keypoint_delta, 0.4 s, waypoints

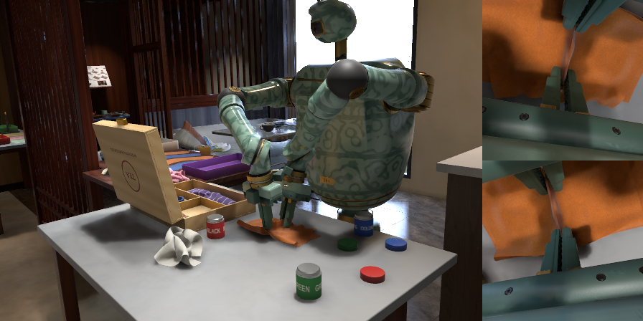R 54 405 1052, 12 99 8, 62 -1 -79, 2. L 106 421 1095, -24 95 -19, -62 0 78, 7. Base. Camera 437, -1 21 98, 100 5 0

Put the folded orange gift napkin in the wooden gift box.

R499492500498500503504500496 L500493499503500497498500504 B500500500
